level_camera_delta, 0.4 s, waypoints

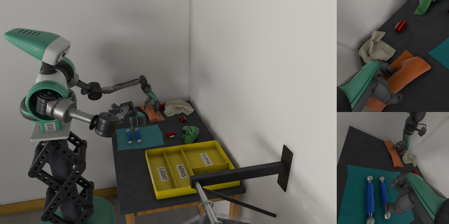R -222 988 1683, -1 100 0, 41 0 91, 45, tips 15 17 124, 21 77 125, 4 77 125, -12 77 121, -27 80 109. L -152 1024 1986, -32 95 -7, -93 -32 -19, 63, tips 15 -8 124, 21 -87 126, 4 -86 125, -13 -86 122, -28 -88 109. Base. Camera 1069, -1 47 88, 100 3 0

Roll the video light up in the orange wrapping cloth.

R500500500500500500501t500500500i500500500m500500500r500500500l500500500 L488497498512494449499t500500500i500502500m500500500r500500500l500500500 B500500500
